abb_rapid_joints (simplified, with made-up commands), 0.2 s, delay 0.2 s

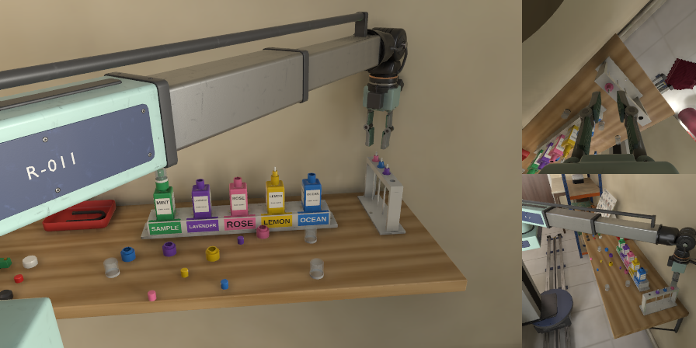R joints 42 90 262 262 0 -90 -2, 780 -658 171, 0 1 -100, -64 -77 -1, 27. Torso joints 702. Camera -198 -315 530, 91 -5 -40, -7 -100 -3
MoveAbsJ [42.1,90.4,261.8,261.8,0.3,-90.5,-2.1], v10, fine, tool0;
g_MoveTo 26.6;
Set_torso [702.0];

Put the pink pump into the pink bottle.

MoveAbsJ [42.1,88.4,262.0,262.0,0.3,-88.5,-2.1], v80, fine, tool0;
